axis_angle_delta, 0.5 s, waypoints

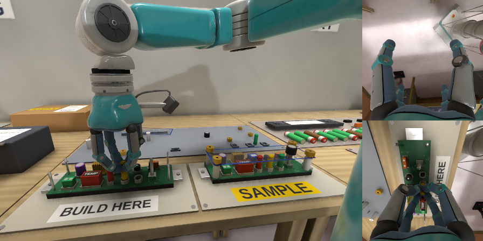R 382 -165 903, 0 0 -100, -12 99 0, 4, tips 0 -8 122, 9 0 121, 0 9 122, -9 0 122. L 311 398 1148, 0 0 -100, 0 -100 0, 126, tips 0 73 123, 73 0 123, 0 -73 123, -73 0 123. Base. Head -46 17. Camera 142 -67 1058, 67 -69 -29, -72 -70 0

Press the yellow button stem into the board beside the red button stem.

right position: 0.0 0.0 -1.1; gripper: 0.0; thumb: 0.0 2.1 -1.6; index: -2.9 0.0 -2.3; middle: 0.0 -3.0 -2.4; ring: 2.9 0.0 -2.3
base: 0.0 0.0 0.0
